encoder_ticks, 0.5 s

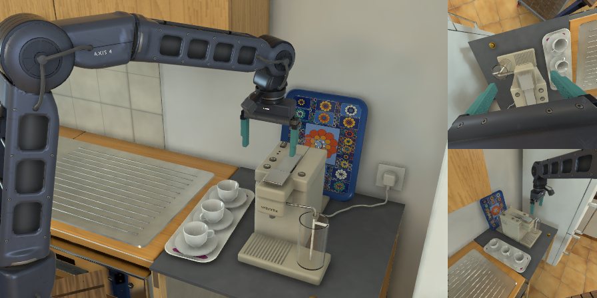R joints -34 9 -21 97 3 75 -33, 735 78 370, 0 0 -100, -71 71 0, 110. Camera 289 -895 921, 29 84 -46, 95 -33 -1
1665,2148,1806,3154,2084,2896,1669,110

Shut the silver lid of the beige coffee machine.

1665,2146,1806,3154,2083,2898,1669,110
